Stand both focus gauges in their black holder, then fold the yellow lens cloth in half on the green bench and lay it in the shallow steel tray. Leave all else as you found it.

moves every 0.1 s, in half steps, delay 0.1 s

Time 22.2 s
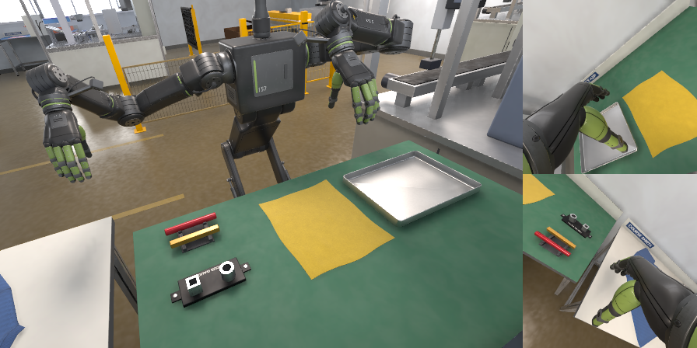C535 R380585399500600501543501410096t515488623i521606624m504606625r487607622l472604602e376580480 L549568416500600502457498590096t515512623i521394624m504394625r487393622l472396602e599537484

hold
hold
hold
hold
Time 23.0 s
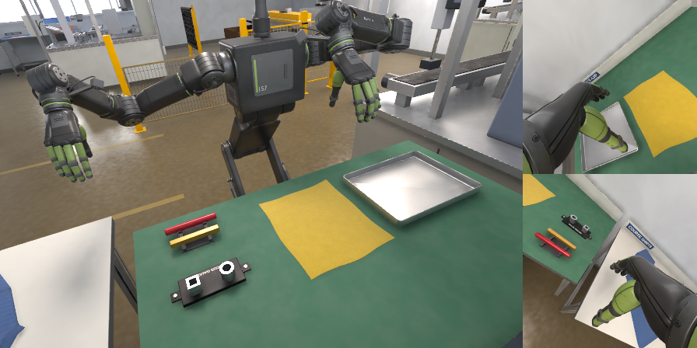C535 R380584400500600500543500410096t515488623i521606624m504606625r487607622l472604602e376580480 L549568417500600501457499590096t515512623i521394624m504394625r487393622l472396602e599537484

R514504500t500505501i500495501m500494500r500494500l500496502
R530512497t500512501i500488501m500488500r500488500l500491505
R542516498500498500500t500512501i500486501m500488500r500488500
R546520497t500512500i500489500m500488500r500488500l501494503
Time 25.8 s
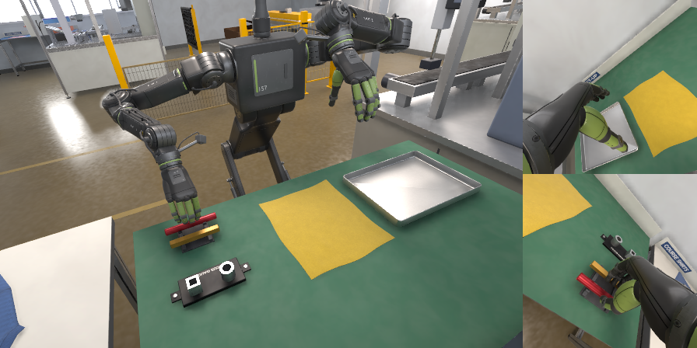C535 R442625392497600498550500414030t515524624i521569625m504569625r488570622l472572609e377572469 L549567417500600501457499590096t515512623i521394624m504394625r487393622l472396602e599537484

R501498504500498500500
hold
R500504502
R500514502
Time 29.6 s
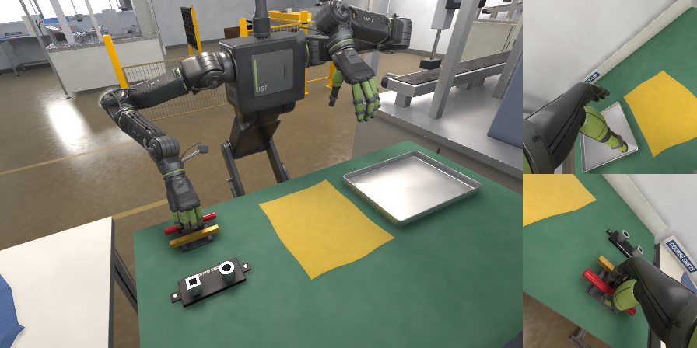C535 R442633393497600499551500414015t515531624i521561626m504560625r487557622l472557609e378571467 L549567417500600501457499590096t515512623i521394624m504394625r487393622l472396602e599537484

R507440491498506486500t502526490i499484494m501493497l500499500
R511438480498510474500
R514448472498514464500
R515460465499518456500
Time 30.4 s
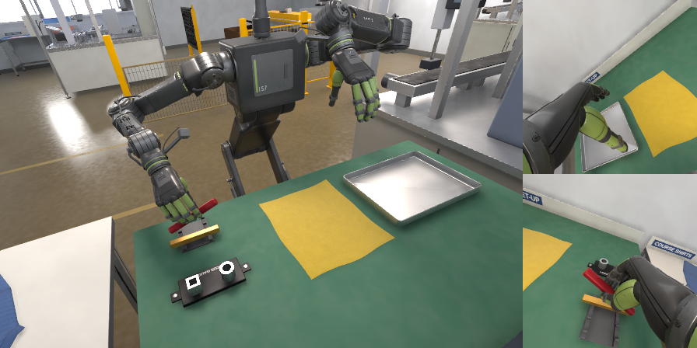C535 R449615381543590493529479407014t516532624i521561626m504560625r488557622l472556609e379579471 L549567417500600501457499590096t515512623i521394624m504394625r487393622l472396602e599537484

R519472465499520452500e514534498
R521472466499518452500
R521472466497518452500
R521472466497518454500
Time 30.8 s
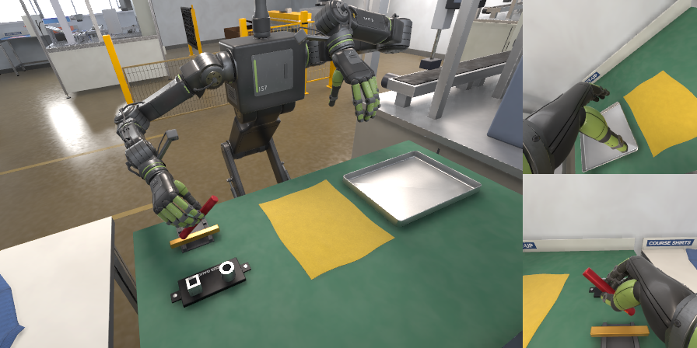C535 R454608373571569485507473404014t516532624i521561626m504560625r488557622l472556609e381586470 L549567417500600501457499590096t515512623i521394624m504394625r487393622l472396602e599537484

R521474466499518454500
R523474466499518452500
R526482462499520452500
R530490457497520454500
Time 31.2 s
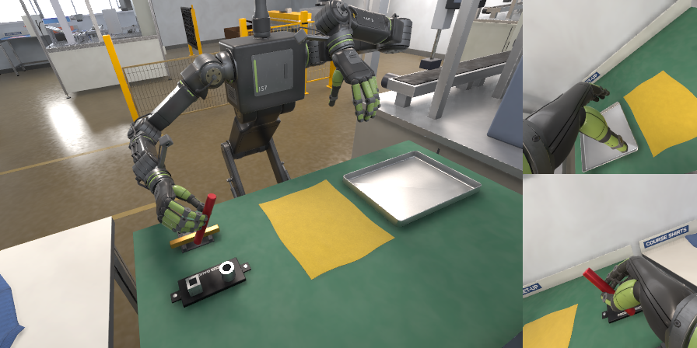C535 R459602364588540474484474405014t516532624i521561626m504560625r488557622l472556609e389598469 L549567417500600501457499590096t515512623i521394624m504394625r487393622l472396602e599537484

R533502452497518456500
R535512450498516458500
R530516459499512468500
R522514472499508480500
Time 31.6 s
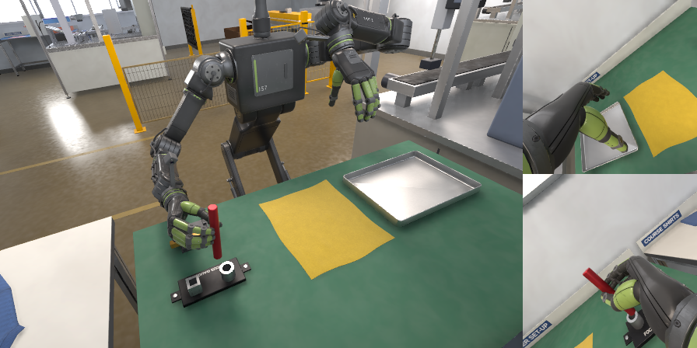C535 R466603353592510462465481408014t516532624i521561626m504560625r488557622l472556609e405613465 L549567417500600501457499590096t515512623i521394624m504394625r487393622l472396602e599537484

R510504488500506490500t500526490 L501498504
R504500499
hold
hold
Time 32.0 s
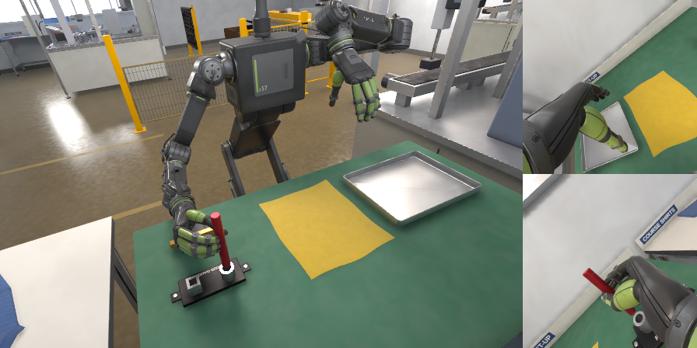C535 R468604350591504459460484410014t515532624i521561626m504560625r488557622l472556609e414618463 L549567417500600501457499590096t515512623i521394624m504394625r487393622l472396602e599537484

R501504504
R499512504504500501500
R499514504506500501500
R497510505504500501500
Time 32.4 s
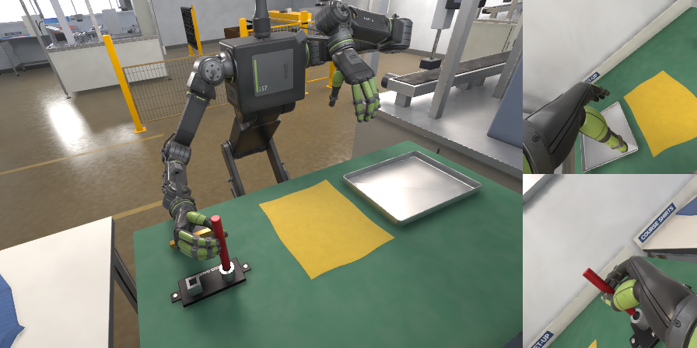C535 R468607350591506459460486409014t515532624i521561626m504560625r488557622l472556609e414618464 L549568417500600501457499590096t515512623i521394624m504394625r487393622l472396602e599537484

hold
R501500504
hold
hold
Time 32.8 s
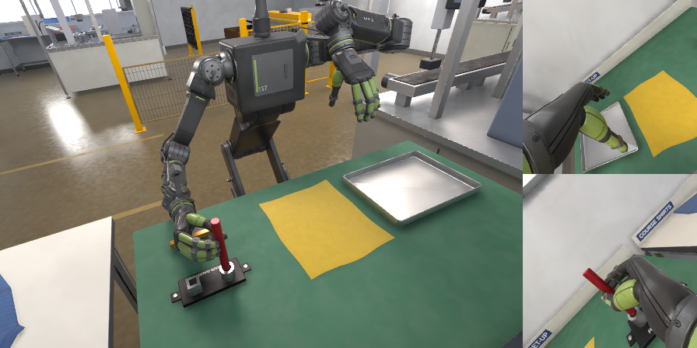C535 R468608350591507460461487409014t515532624i521561626m504560625r488557622l472556609e413618464 L549567417500600501457499590096t515512623i521394624m504394625r487393622l472396602e599537484

hold
R503500504
R505504503
R505506503502500500500
R502506502
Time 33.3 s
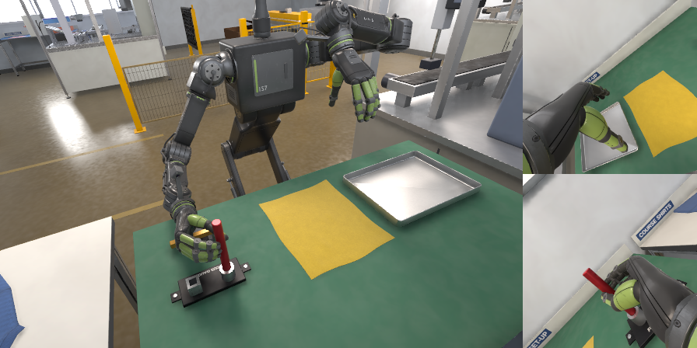C535 R468610351591507460461487409014t515532624i521561626m504560625r488557622l472556609e414619464 L549567417500600501457499590096t515512623i521394624m504394625r487393622l472396602e599537484

R500506502500500500500
R500506502
R501506504
R503508504
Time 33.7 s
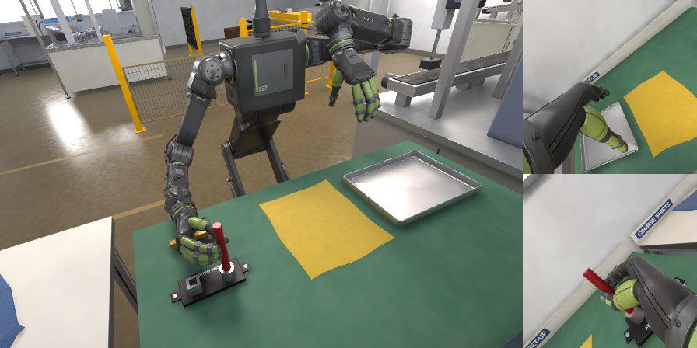C535 R468612350591507460461488409014t515532624i521561626m504560625r488557622l472556609e416620465 L549567417500600501457499590096t515512623i521394624m504394625r487393622l472396602e599537484

R500508502
R500506502
R503506504
R503506504
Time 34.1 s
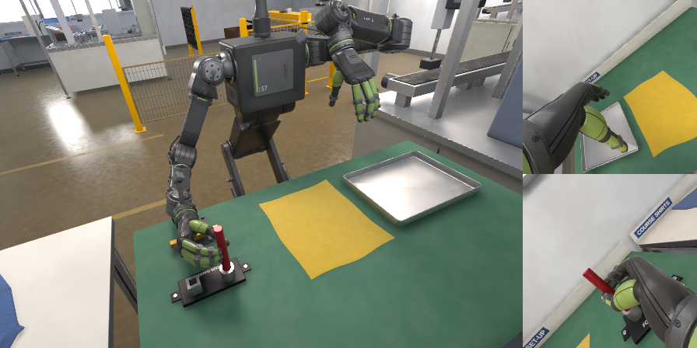C535 R468614350591507460461488409014t515532624i521561626m504560625r488557622l472556609e418622466 L549567417500600501457499590096t515512623i521394624m504394625r487393622l472396602e599537484

R500508502
R500508502
R502506502
R502506502
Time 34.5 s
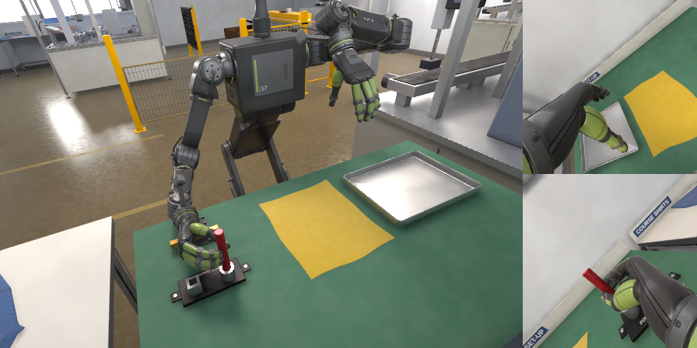C535 R468617350591507460461488409014t515532624i521561626m504560625r488557622l472556609e421623466 L549567417500600501457499590096t515512623i521394624m504394625r487393622l472396602e599537484

hold
R500496502
hold
hold
